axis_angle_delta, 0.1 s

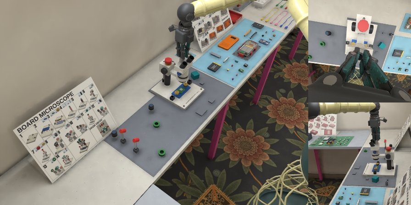R 773 -425 278, 1 0 -100, -59 -81 -1, 12. Camera 677 793 1204, 13 -67 -73, -98 -20 0

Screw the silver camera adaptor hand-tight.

position: 0.0 -0.1 0.0; rotation: 0.06 0.02 1.00 0.7; gripper: 2.7
